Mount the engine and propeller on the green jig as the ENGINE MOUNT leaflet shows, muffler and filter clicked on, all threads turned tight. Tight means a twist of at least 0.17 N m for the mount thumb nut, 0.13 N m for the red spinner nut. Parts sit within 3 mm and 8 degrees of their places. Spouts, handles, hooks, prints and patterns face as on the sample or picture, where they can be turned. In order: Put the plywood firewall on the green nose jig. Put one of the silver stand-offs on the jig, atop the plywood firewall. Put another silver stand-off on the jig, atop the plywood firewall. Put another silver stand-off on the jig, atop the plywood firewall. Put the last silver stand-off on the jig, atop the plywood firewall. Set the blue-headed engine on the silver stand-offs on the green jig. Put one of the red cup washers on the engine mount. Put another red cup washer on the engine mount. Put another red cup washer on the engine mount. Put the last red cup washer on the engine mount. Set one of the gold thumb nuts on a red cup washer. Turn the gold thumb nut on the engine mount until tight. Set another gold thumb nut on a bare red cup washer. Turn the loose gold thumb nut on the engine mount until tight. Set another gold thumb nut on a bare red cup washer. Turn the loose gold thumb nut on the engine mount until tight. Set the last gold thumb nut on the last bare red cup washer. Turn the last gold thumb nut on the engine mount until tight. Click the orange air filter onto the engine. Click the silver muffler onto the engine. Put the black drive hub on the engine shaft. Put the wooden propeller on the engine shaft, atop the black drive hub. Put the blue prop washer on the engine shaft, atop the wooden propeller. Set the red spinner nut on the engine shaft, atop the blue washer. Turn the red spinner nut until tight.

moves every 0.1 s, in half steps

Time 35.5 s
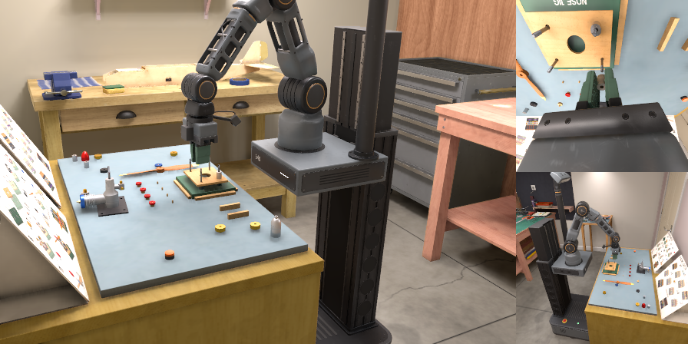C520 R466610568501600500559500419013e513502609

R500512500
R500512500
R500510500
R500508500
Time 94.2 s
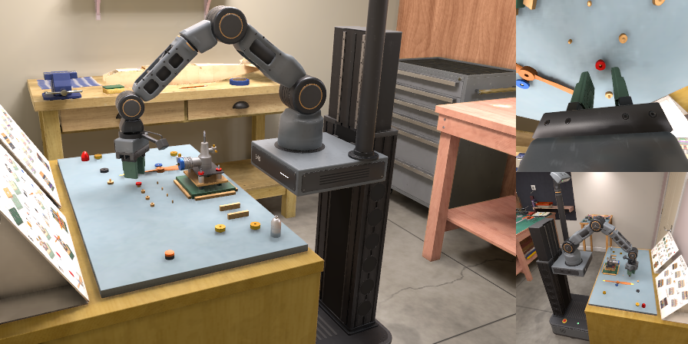C520 R418625580501600499477499403031e481524606

hold
hold
hold
R500508500
R501516499
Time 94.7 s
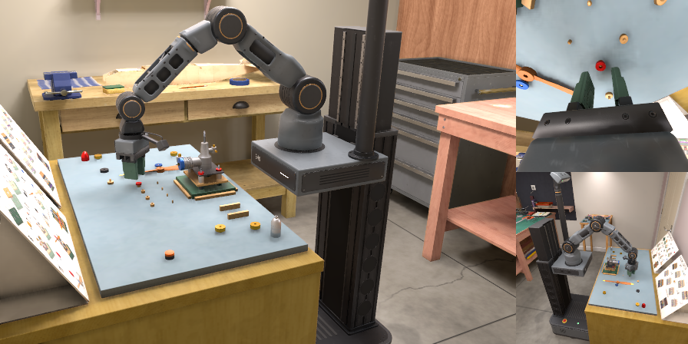C520 R418626580500600499477499403031e481524606

R501522499
R501524501
R501520501
R500514500
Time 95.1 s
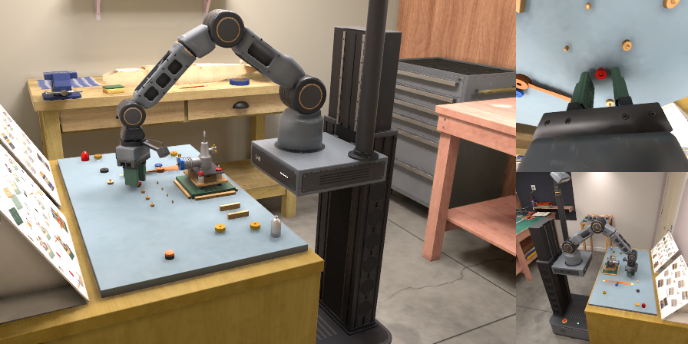C520 R419631580501600499477499403031e479526605

hold
hold
R500498500500500500469
hold
R500500500
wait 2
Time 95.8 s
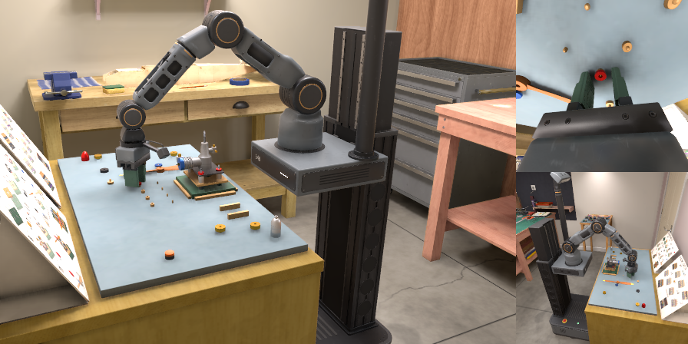C520 R419631579501600499477499403031e479527605

hold
hold
hold
hold
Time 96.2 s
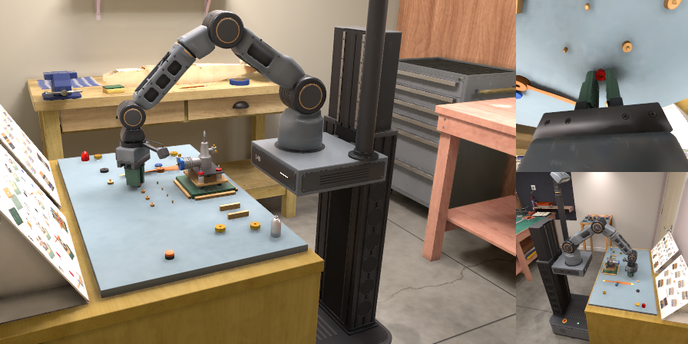C520 R419631579501600499477499403015e479527605

hold
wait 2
R500492500
R500482500
R500474500
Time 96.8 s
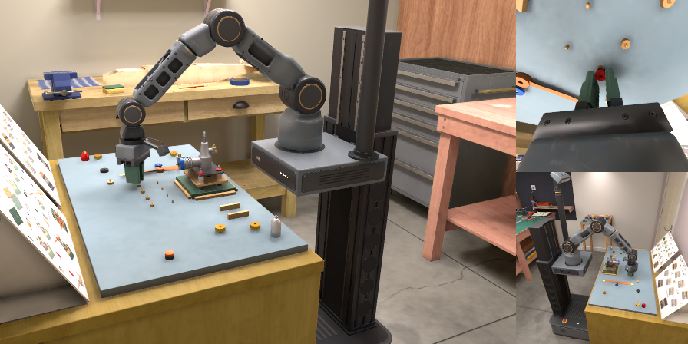C520 R418629579500600499477499403014e479526605

R504470501500502500500
R519452507500504500500
R537434511501508499500
R558432517501516499500
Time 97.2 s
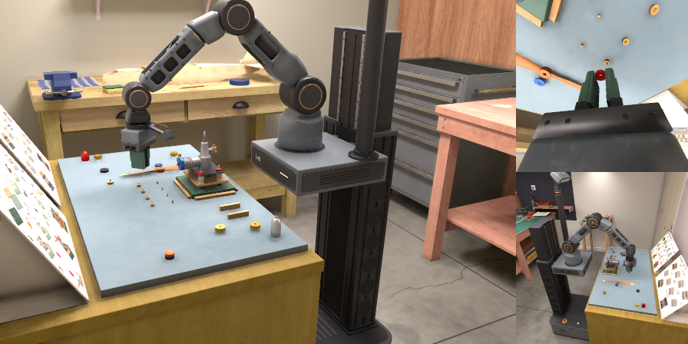C520 R424617581500600499472500404014e485518608

R577440524500526500500
R588448527500532500500
R594454527501538499500
R594458527500542497500
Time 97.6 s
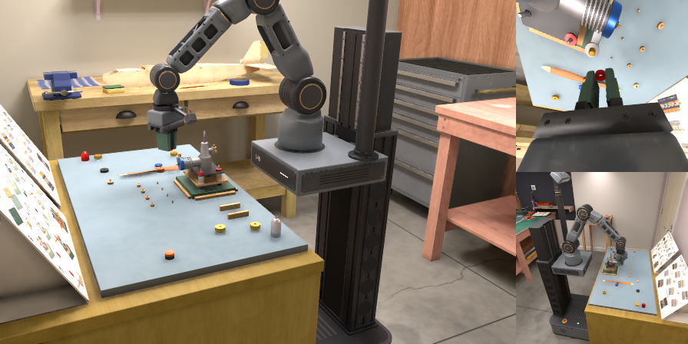C520 R443606587500600500448500414014e502505614

R595460528499544499500
R598472528500544500500
R595490528501544499500
R574524521500532497500
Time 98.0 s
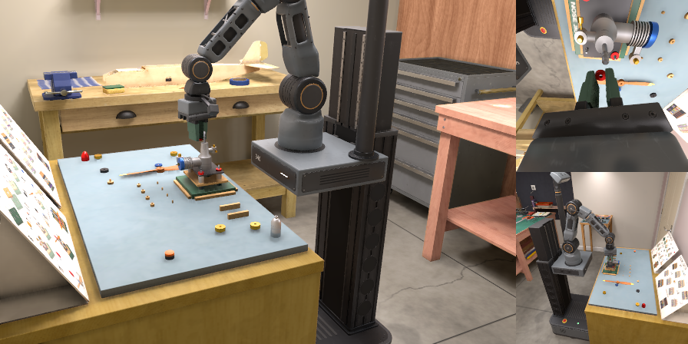C520 R463602594500600499424499435014e521497621

R548554513500520497500
R521554507500512500500
R507536501
R501516501
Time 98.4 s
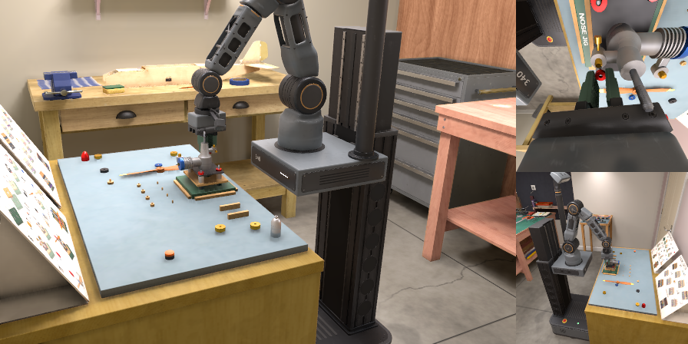C520 R468611595500600499420500441014e519498620

R500506500
hold
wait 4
R501504501
R501510501
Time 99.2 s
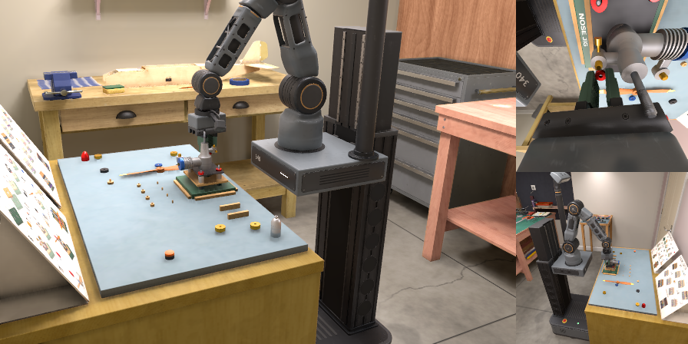C520 R468612595500600499420500440014e518498620

R501510501
R500510500
R500510500
R500510500
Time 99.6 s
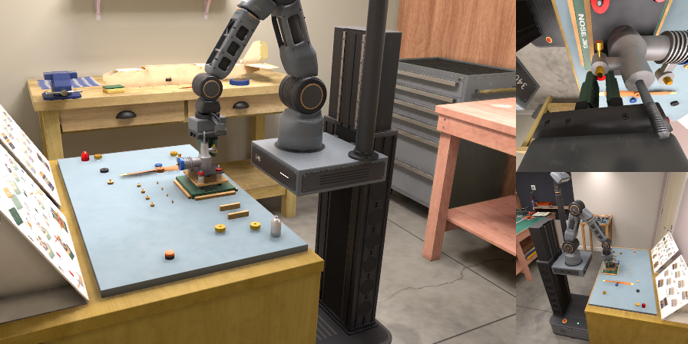C520 R468614595500600499420500440014e516499619

R500514500
R500518500
R500516500
R500510500
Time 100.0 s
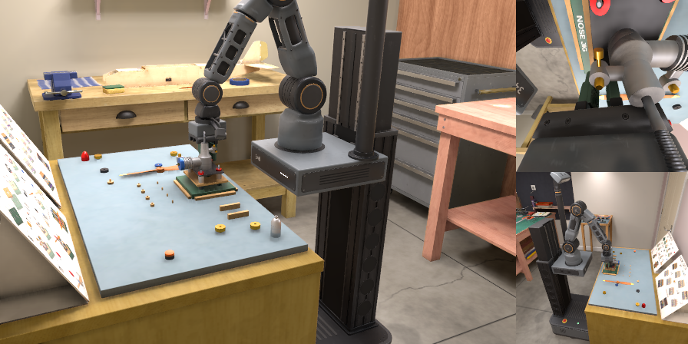C520 R468618595500600500420500440014e513500618

hold
hold
R500500500500500500510
R500500500500500500507
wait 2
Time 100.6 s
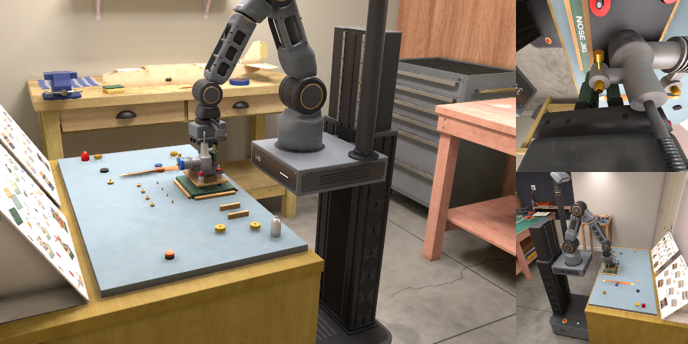C520 R468618595500600499420500440020e513500617

hold
hold
R500498500
R500488500
R494476503500502500500
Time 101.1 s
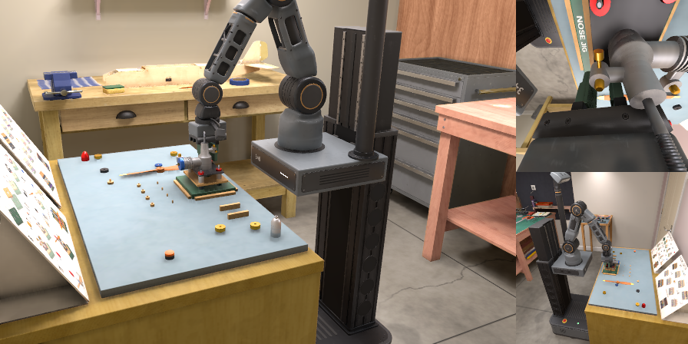C520 R468617595500600499420500440021e514499618

R478462512500506500500
R455456523499508499517
R431466537499512499500
R416486544499518499500
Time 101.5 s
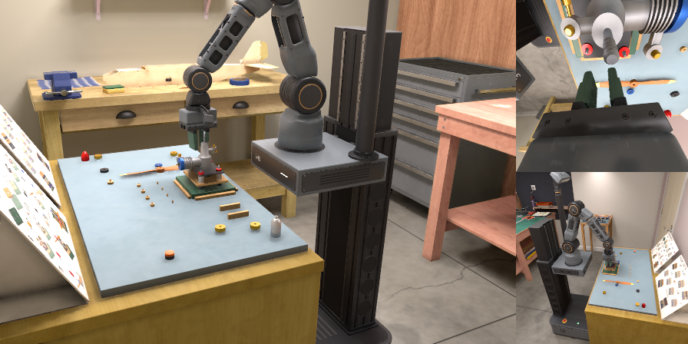C520 R459609600501600498416500446021e515499621

R408498547497522497500
R408502547496526499500
R408504547496532499500
R408506547496536499500
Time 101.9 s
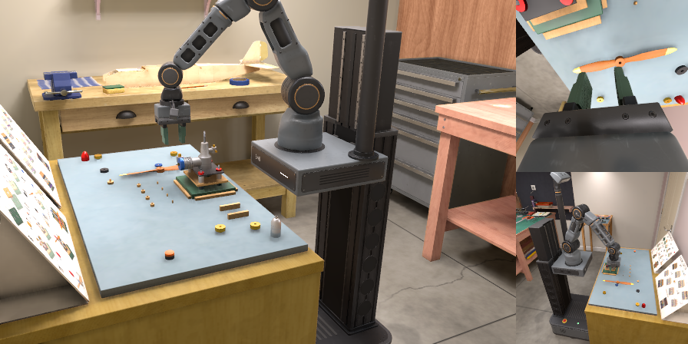C520 R438609610502600495407500463038e501504623

R405506547493540499500
R408504547493542499500
R406504546494544500500
R406504546494544500500
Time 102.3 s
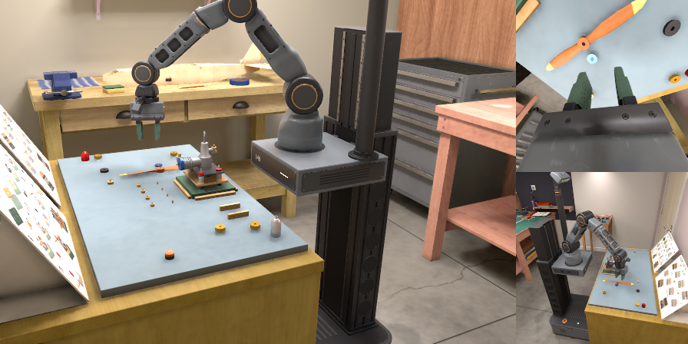C520 R418610620501599490400501494038e488512627

R406504546493542502500
R406504546494538503500
R405504544494532503500
R405506544496528501500
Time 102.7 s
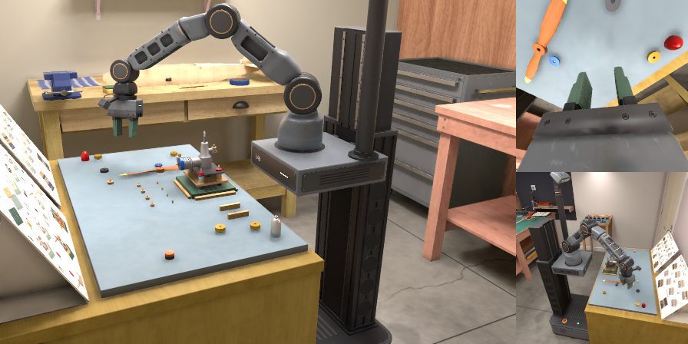C520 R397611629497599485402501522038e475525633

R406514546497526503500
R412526543497522503500
R428542534499514501500
R450556524499510501500
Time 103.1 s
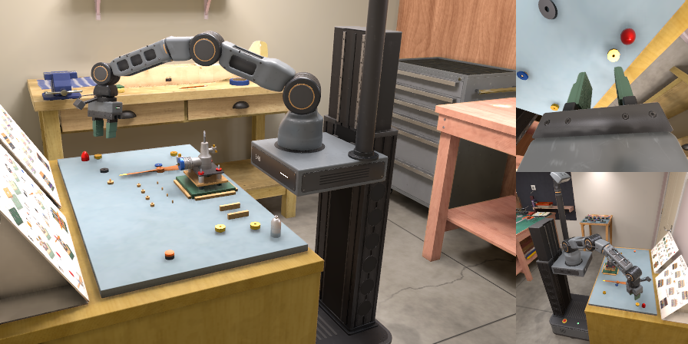C520 R379616638495598483407501537038e464546638

R472550512
R489534503
R497516500
hold
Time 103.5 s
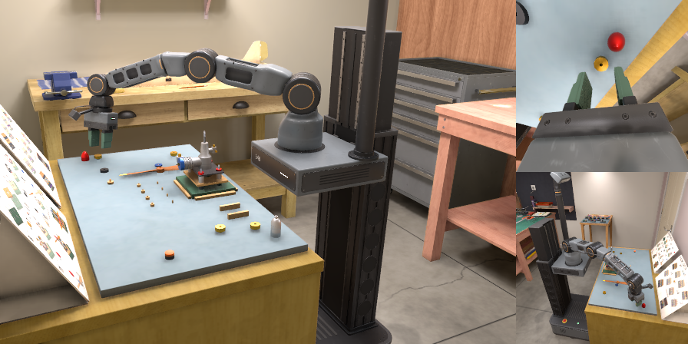C520 R375624640494598483408501539038e461556639

hold
hold
hold
R499500499500502500500
R499502499
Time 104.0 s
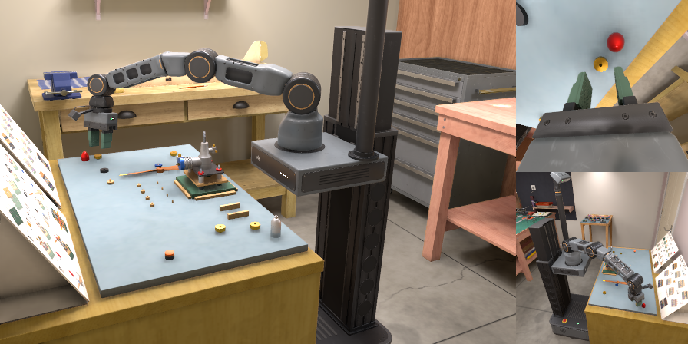C520 R375624640493598483408500540038e461556639

R501510499
R501518499
R500526500
R500532500
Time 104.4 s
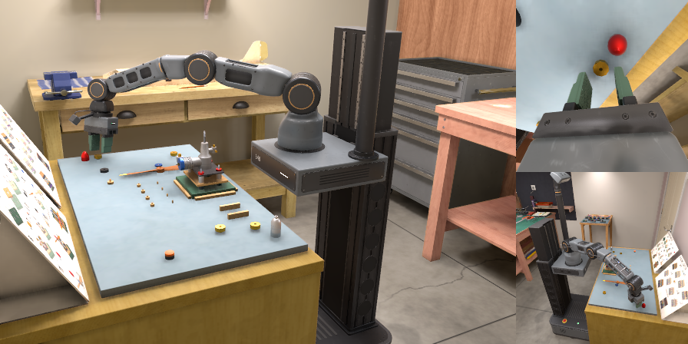C520 R375629639493598483408501540038e461558638

R500528500
R500516500
R500506500
hold
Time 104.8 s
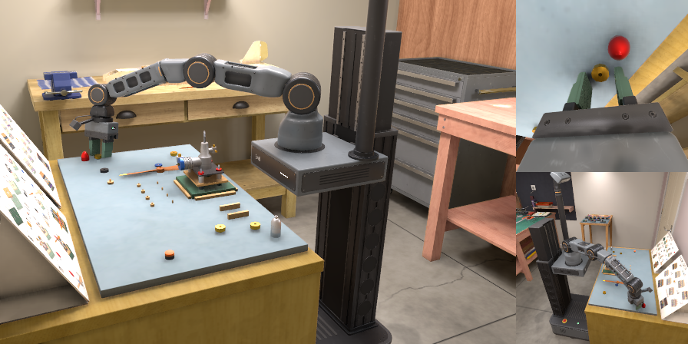C520 R375632639493598483408501540038e460560639

R500500500500500500462
hold
hold
hold
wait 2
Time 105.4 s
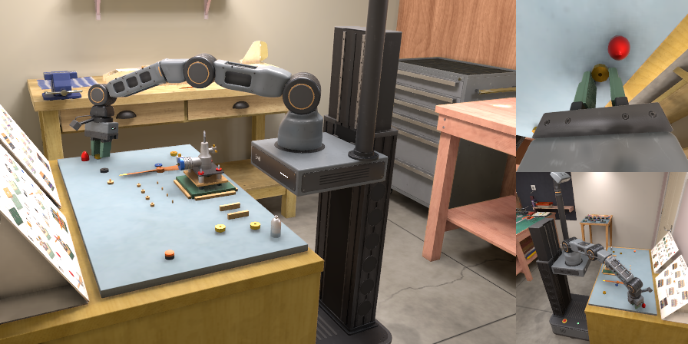C520 R375632639493598483408501540023e460560639

hold
hold
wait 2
R500488500
R503472500500498500500
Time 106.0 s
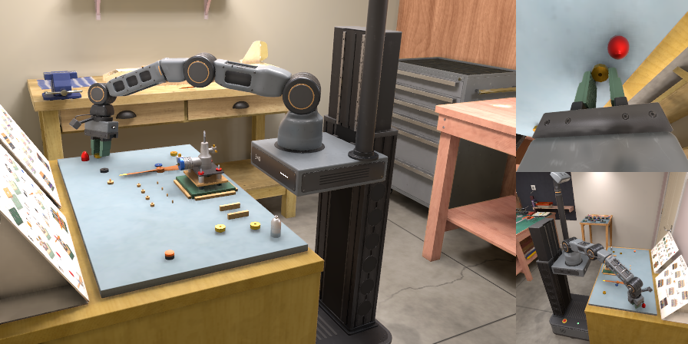C520 R375630639493598483408500540023e460560639

R511448494
R521430487500498500500
R543430472500494500500
R567442459500492500500
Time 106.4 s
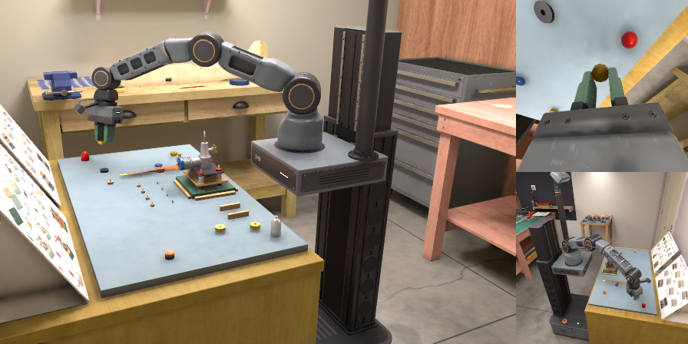C520 R382617635493598483407500537023e465544637

R581462450500490500500
R588480446500488500500
R589492445500486497500
R591494443500484497500
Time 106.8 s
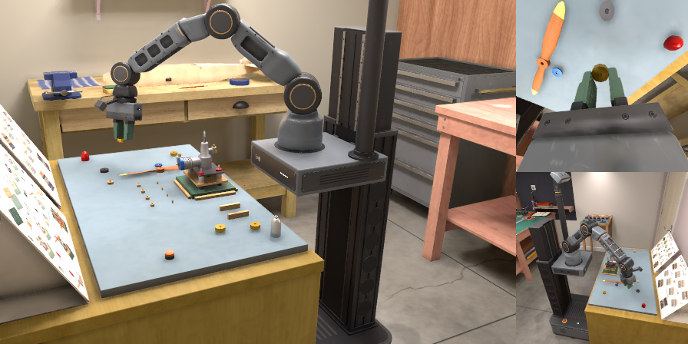C520 R401612624495598483404500528023e477523632

R592494445499484499500
R592494445499484499500
R591494443500484500500
R589496445501484499500
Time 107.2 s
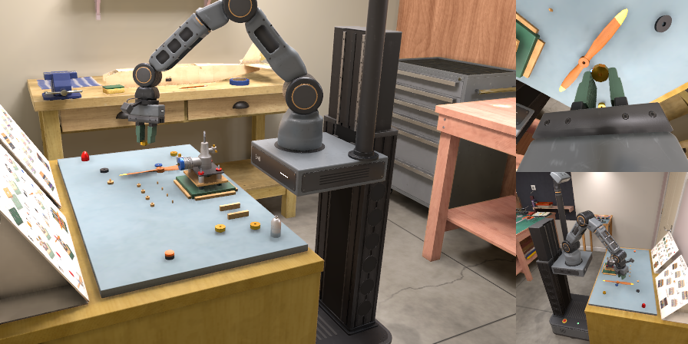C520 R421611612496598482401499516023e489511627

R589494445500486497500
R589494445499488499500
R589494445500492500500
R589494445500494500500
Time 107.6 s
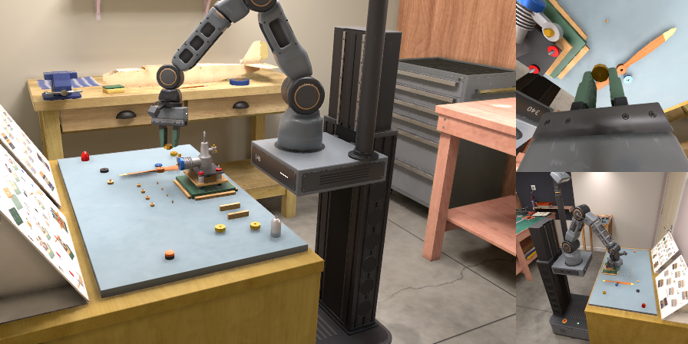C520 R441610600498598482400500509023e502503623

R582496449499494499500
R573500456
R549506469
R528508483
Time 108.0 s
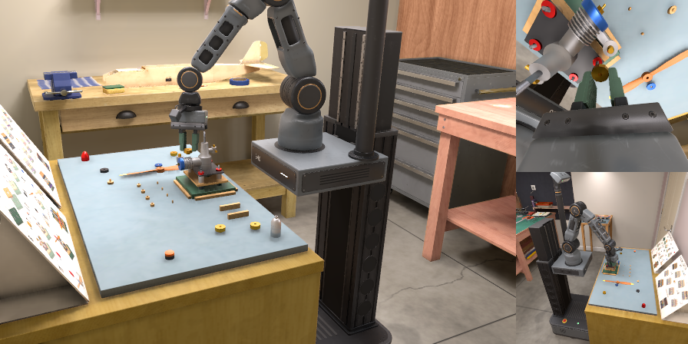C520 R455610592499598482400500506023e512500621

R510506493
hold
R500500500
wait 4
R500506500
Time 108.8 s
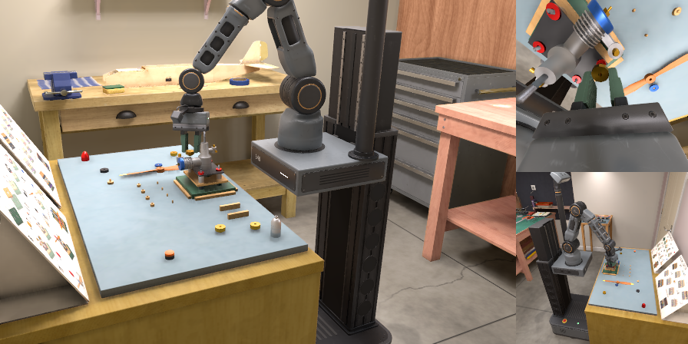C520 R456611592499598482400500507023e512500620

R501510499
R501512499
R500510500
R500508500
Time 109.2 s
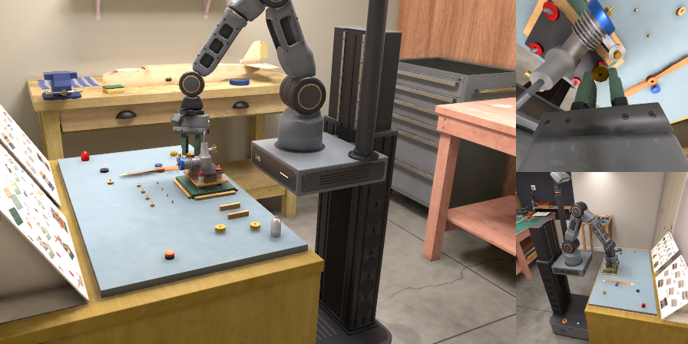C520 R456613592499598482400500506023e510500620

R500508500
R500510500
R500512500500498500500
R500508500
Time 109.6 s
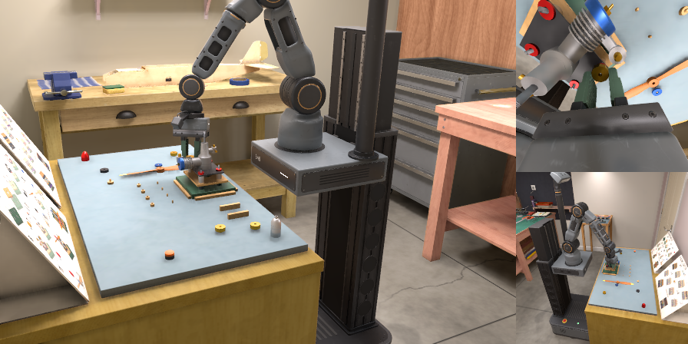C520 R456615592499598482400500506023e509501619

hold
hold
R500504500500500500510
R500504500500500500508
hold
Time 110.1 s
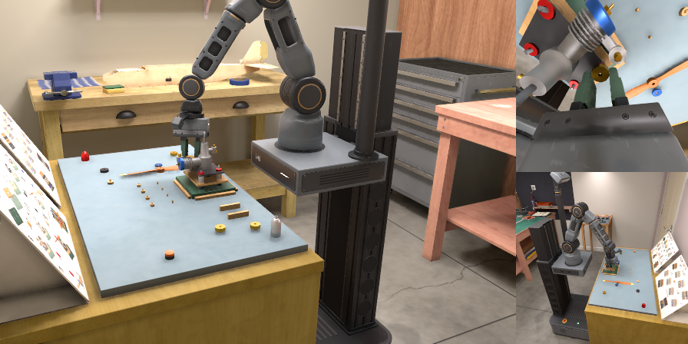C520 R456615592499598481400500506029e508501619

R500502500
R501492501
R501480501503496500500
R499468507503482500500
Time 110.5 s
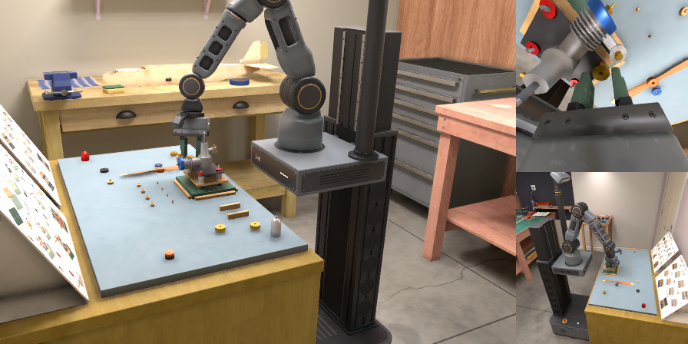C520 R456614592499598482400500505031e510500620

R495458514503462500500
R493456521506444500500
R495466523507432501500
R495480520509426503500
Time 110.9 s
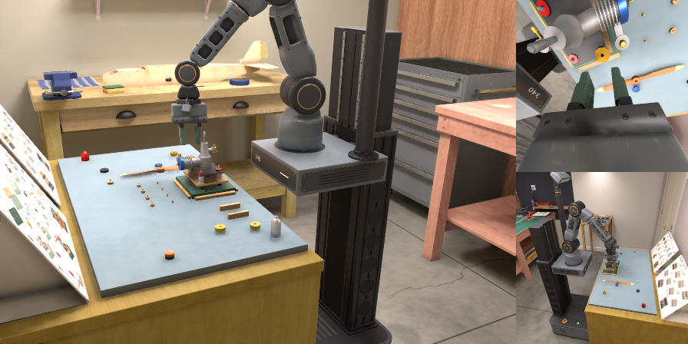C520 R455605596505599486406500466031e514499622

R493494519507426504500
R493506516507424504500
R492512511506424506500
R489516506504426507500
